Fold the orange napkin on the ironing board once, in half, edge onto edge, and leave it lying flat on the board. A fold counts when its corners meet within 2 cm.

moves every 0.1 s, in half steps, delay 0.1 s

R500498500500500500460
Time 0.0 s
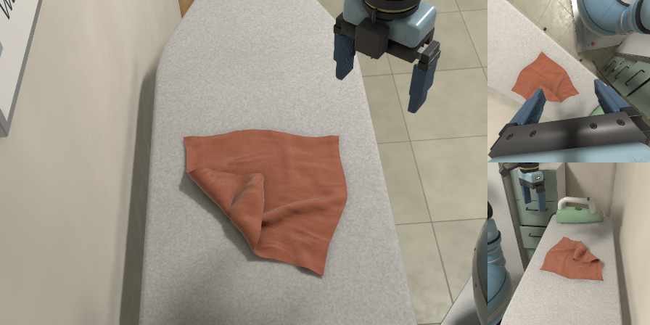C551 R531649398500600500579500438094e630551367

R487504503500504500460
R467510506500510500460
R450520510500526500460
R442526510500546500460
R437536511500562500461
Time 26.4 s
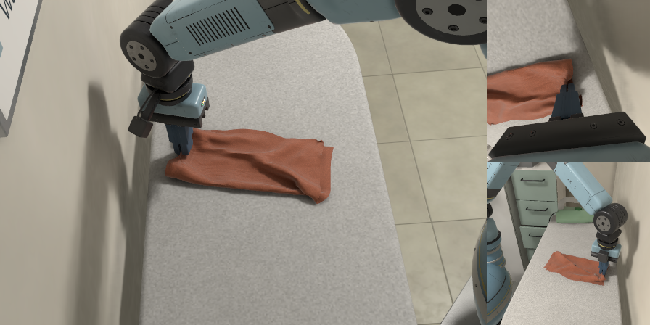C551 R460702422500600501403500525002e543587375

hold
hold
R500498500
hold
R501498502
R509506515
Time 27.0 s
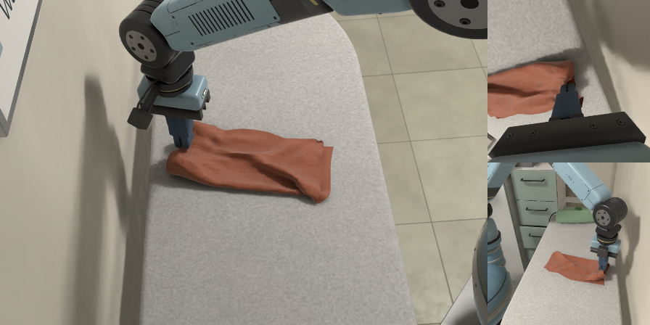C551 R460698422500600501403500525002e545585375

R514514526
R512526526
R508530517500500500524
R502520507
hold
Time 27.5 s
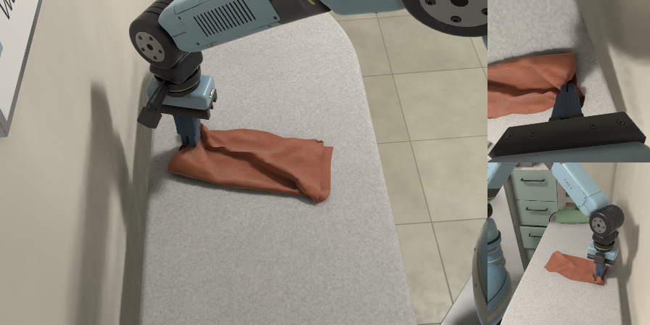C551 R463703427501600500403500525002e544587377

R500496500
R502494500
hold
R500496500
hold
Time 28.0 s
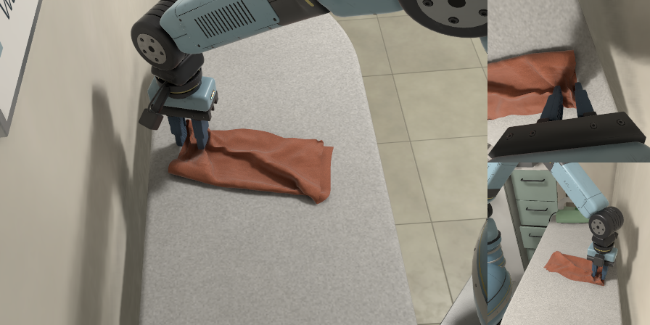C551 R463704427500600501403500525026e544587377

hold
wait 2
R506476500
R519452499
R546436497
R574438494500500500481
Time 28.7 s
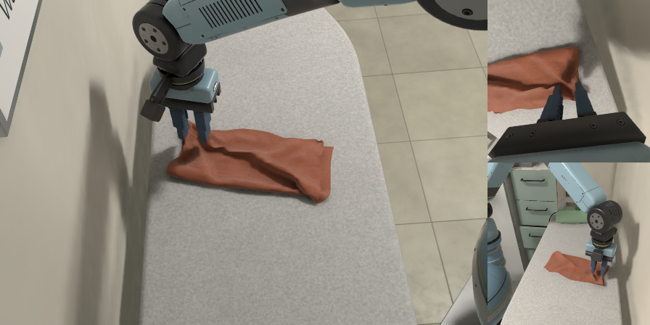C551 R465698426500600501403500525026e546584377

R597450492
R610472491
R616492491
R614508490
R608528491
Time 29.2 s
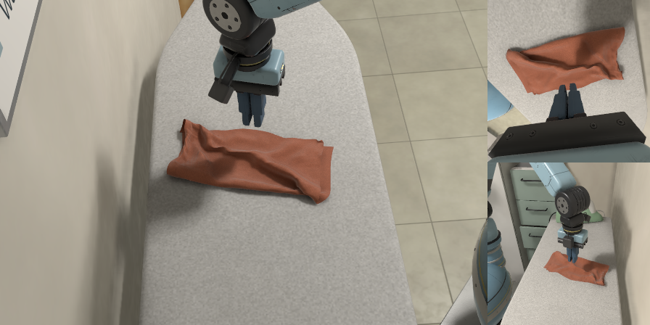C551 R492690424500600501403500525004e566569373

R597540492
R571544496
R546542497
R521526499
R508508500
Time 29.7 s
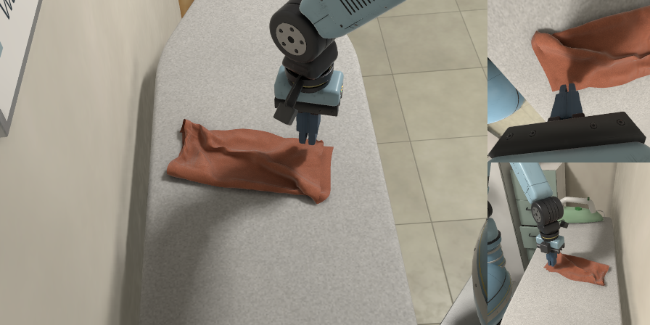C551 R511701423500600500403500525004e575564374

hold
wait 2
R500508500
R500520500
R500522500
R502516500
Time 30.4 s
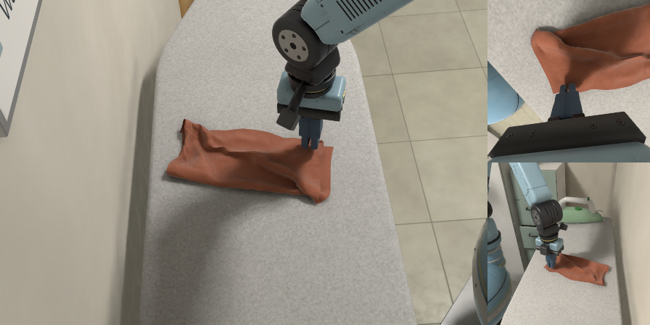C551 R511703423500600501403500525004e573566374

R505506495
R511502488
R514498485500500500497
R512496487e514492502
R506492491
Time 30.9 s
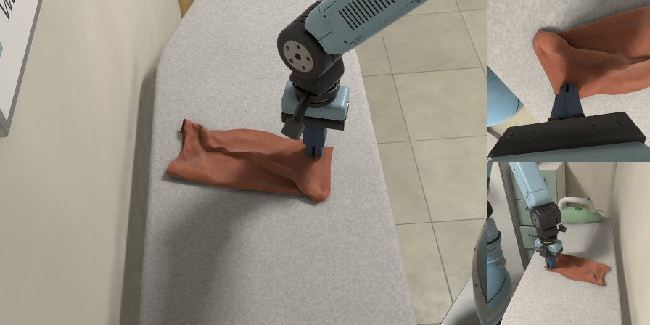C551 R513706421500600501403500525004e573566374

R505484497500500500507
R500470500
R495452503500500500540
R483432510500500500540
R471418517500500500540
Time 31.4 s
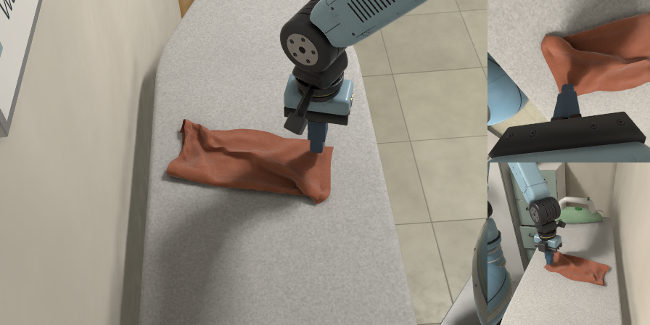C551 R514700420500600501403500525000e578563373

R452414527500500500540
R440420532500500500540
R431432536500500500540
R430442538500500500540
R440458534
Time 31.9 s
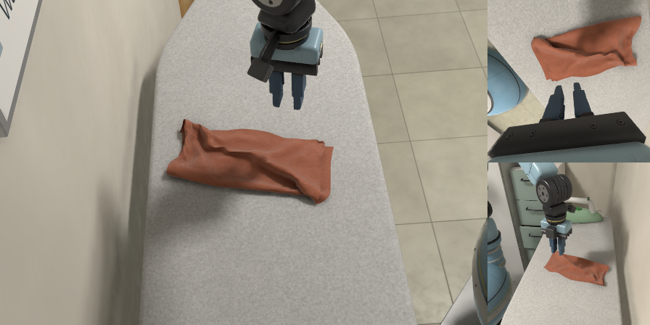C551 R501680426500600501403500525025e579562373

R457472524
R478486513
R493494504
hold
R500498500
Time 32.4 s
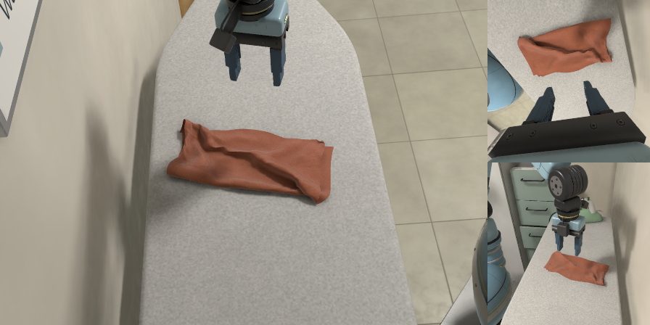C551 R491673432501600501403500525056e573566375

hold
hold
R518508492500500500460
R537520483500500500460
R556532475500500500460
R563546473
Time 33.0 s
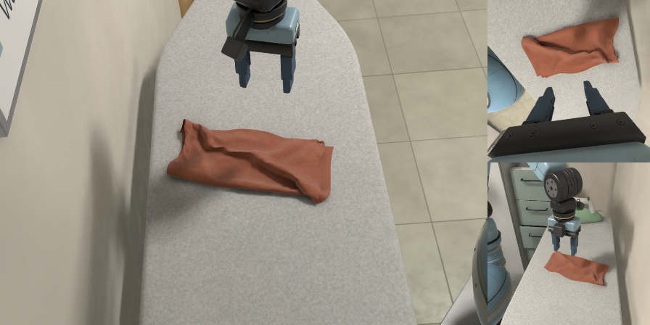C551 R496676429500600501403500525052e575564374

R563558473500500500460
R555570477500500500468
R544578480
R532580488
R518570492
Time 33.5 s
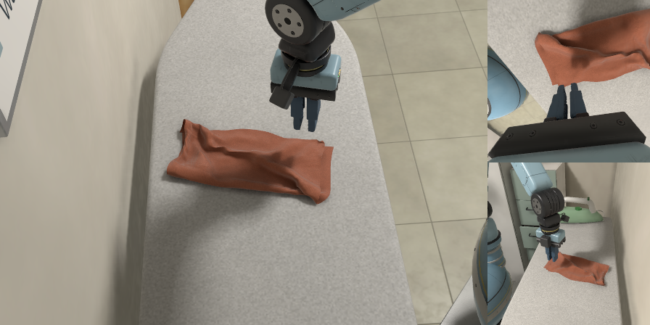C551 R510694423500600501403500525007e579563373

R509554496e471516515
R502532499
R502518500
R503506495
R509502490
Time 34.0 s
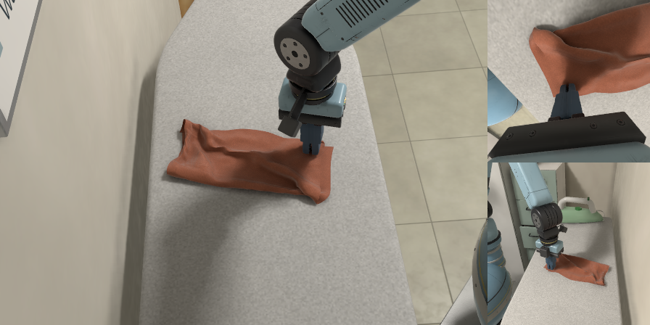C551 R512706422500600501403500525003e572566375

R512498487
R511498488
R506498491
hold
hold
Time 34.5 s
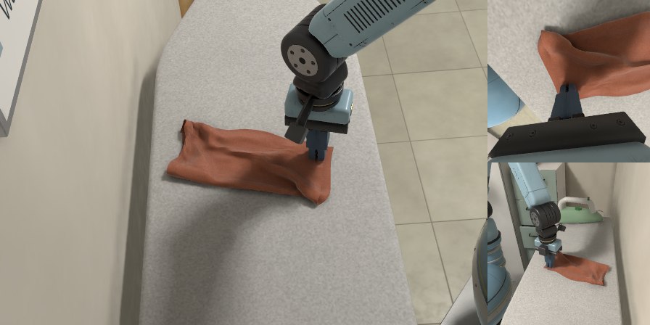C551 R514706419500600501403500525003e574565374

hold
R503498497
R505496495
R505490497
R500484498500500500515
R498472493
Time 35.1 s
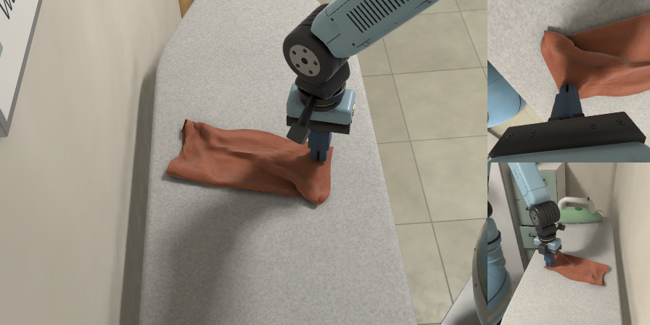C551 R515705419500600501403500525003e575564373

R496462484
R491458463
R486466443
R484488432
R485512436
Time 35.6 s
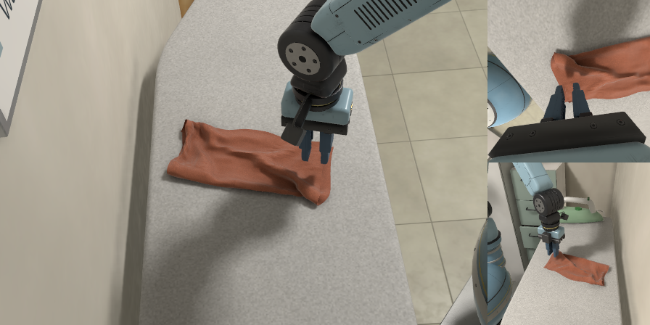C551 R512697409500600501403500525018e581561369

R487528453
R492534475
R498530491
R500520498
R502512500
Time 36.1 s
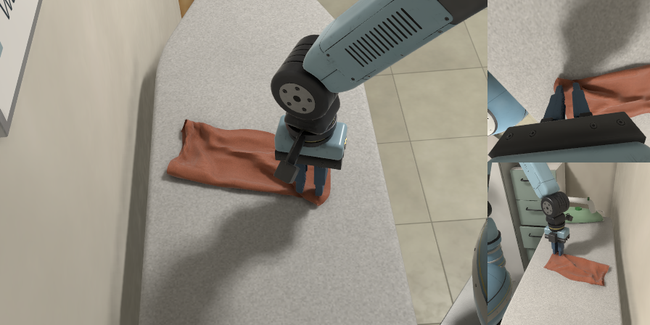C551 R510704401500600501403500525018e577563365

hold
R500500500
hold
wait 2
R499472504
R496444509500500500538
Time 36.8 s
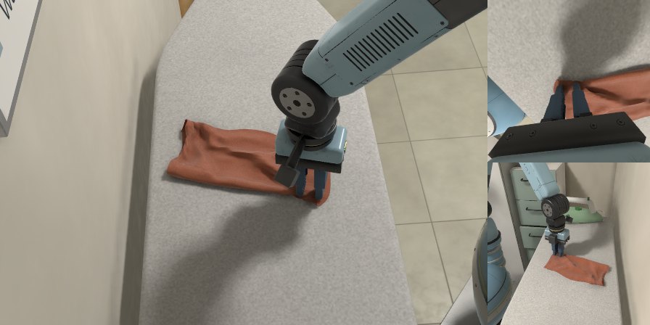C551 R510705401501600501403500525018e576564365

R485418525
R472406544
R462406567
R452418583
R443436593
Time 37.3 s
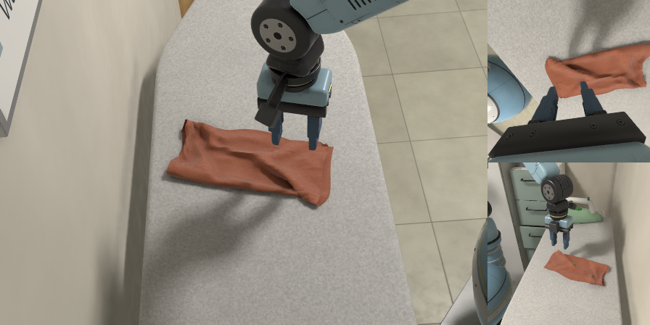C551 R503684412500600501403500525049e583561367

R443448593
R453464579e459520533
R467476557
R481488532
R493496511
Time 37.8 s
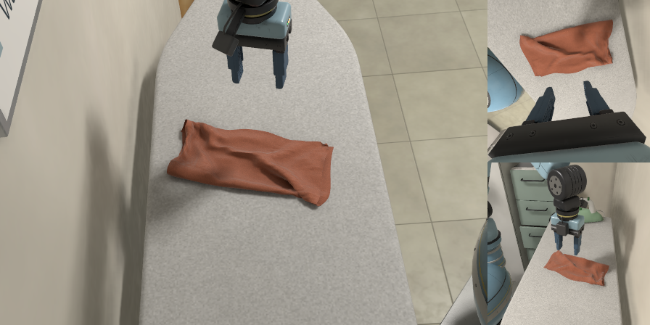C551 R492673431501600501403500525056e574565374

hold
hold
hold
hold
hold
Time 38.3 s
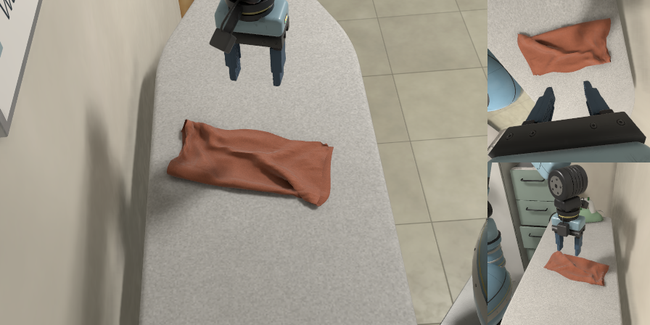C551 R491673432500600501403500525056e573566375

hold
hold
hold
hold
hold
